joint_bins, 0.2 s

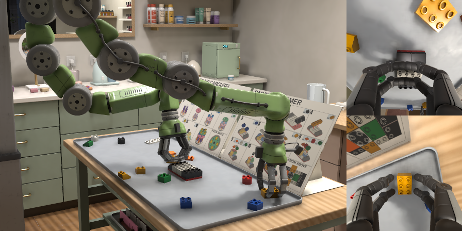R joints 15 35 23 21 152 96 -114, 619 -336 846, 0 1 -100, -34 -94 -1, 42, tips 18 -29 147, 18 29 146, -18 29 146, -18 -29 146. L joints -19 1 24 76 157 117 -18, 475 -12 858, 0 -29 -96, 100 0 0, 0, tips 19 6 129, 18 -4 129, -18 -5 130, -18 5 130. Torso joints 797. Base. Camera -249 -1289 1348, 47 85 -21, 87 -49 0

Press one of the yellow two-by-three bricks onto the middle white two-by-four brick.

128 128 128 128 128 128 128 85 128 128 128 128 128 128 128 128 128 128 128 128 128 128 128 128 128 128 128 1 128 128 128 128 128 127 128 128 128 128 128 128 128 128 128 128
